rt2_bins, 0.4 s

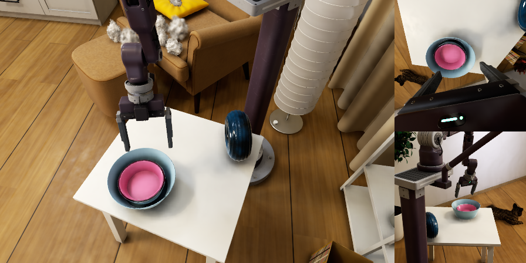R 534 80 189, 19 32 -93, -87 50 0, 110. Camera 668 513 818, -35 -49 -80, -81 58 -1

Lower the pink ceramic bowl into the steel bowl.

1 128 128 128 128 128 128 0
